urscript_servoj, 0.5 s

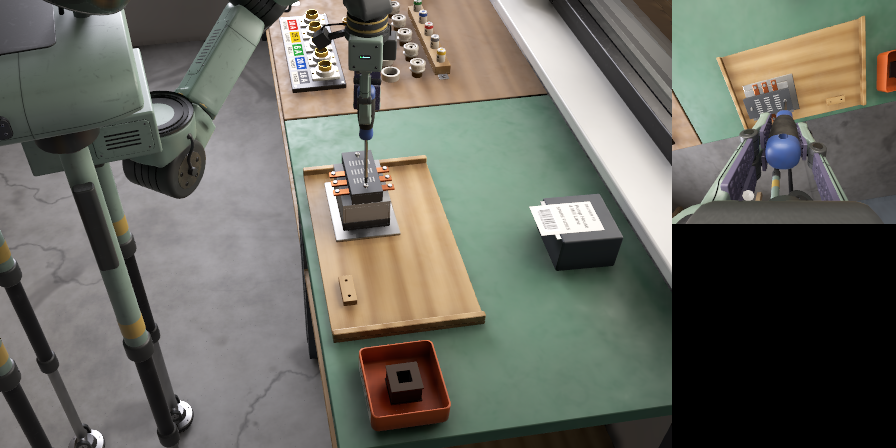R joints -46 118 53 103 51 114 127, 568 -101 279, 0 0 -100, -39 -92 0, 31. Torso joints 602. Base. Camera 219 -1094 1012, 20 69 -69, 96 -30 -1
servoj([-0.7967, 2.0552, 0.9264, 1.7988, 0.8901, 1.9947, 2.2213])
rq_move(190)
set_torso([0.602])
set_base([0.000, 0.000, 0.0000])

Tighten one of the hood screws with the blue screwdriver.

servoj([-0.8882, 2.1761, 0.9892, 1.8031, 0.8072, 1.8866, 1.2799])
rq_move(209)
